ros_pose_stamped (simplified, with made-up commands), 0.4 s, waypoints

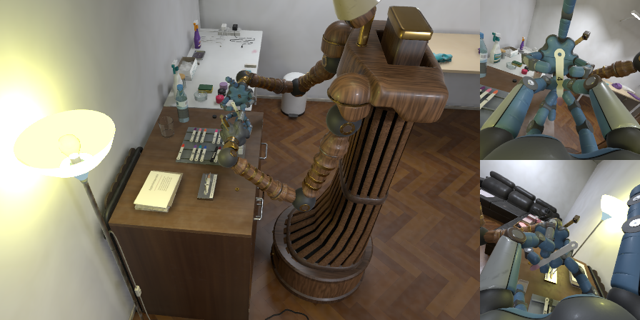R 521 2 1146, -1 100 0, 97 1 -26, 35, tips 0 -27 163, 144 0 159, 0 27 163, -143 0 160. L 504 10 1107, -3 -100 2, -35 3 94, 20, tips 0 20 178, 20 -1 178, 1 -19 178, -19 1 178. Base. Camera 311 1361 2062, 10 -74 -67, -99 -14 0
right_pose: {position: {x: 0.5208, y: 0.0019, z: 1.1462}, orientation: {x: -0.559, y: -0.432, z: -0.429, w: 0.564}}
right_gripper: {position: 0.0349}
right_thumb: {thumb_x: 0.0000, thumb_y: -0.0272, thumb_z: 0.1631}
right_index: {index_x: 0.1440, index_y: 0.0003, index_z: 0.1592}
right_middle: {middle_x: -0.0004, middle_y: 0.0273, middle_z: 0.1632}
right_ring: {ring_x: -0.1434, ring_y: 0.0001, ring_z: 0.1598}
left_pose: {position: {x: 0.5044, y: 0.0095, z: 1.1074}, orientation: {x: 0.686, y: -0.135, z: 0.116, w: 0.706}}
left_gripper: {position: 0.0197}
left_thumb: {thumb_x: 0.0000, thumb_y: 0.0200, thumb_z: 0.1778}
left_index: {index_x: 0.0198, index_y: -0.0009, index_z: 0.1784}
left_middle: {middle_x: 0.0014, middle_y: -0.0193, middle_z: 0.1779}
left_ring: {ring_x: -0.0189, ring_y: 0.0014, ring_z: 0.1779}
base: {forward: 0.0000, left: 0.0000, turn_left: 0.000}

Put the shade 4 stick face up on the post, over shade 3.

right_pose: {position: {x: 0.5207, y: -0.0334, z: 1.1462}, orientation: {x: -0.562, y: -0.430, z: -0.427, w: 0.563}}
right_thumb: {thumb_x: 0.0000, thumb_y: -0.0273, thumb_z: 0.1632}
right_index: {index_x: 0.1449, index_y: 0.0003, index_z: 0.1584}
right_middle: {middle_x: -0.0004, middle_y: 0.0279, middle_z: 0.1626}
right_ring: {ring_x: -0.1450, ring_y: 0.0001, ring_z: 0.1584}
left_pose: {position: {x: 0.5043, y: 0.0098, z: 1.1068}, orientation: {x: 0.686, y: -0.135, z: 0.116, w: 0.706}}
left_gripper: {position: 0.0043}
left_thumb: {thumb_x: 0.0000, thumb_y: 0.0159, thumb_z: 0.1756}
left_index: {index_x: 0.0119, index_y: 0.0048, index_z: 0.1744}
left_middle: {middle_x: -0.0046, middle_y: -0.0133, middle_z: 0.1749}
left_ring: {ring_x: -0.0128, ring_y: -0.0031, ring_z: 0.1749}
base: {forward: -0.0001, left: 0.0000, turn_left: 0.000}
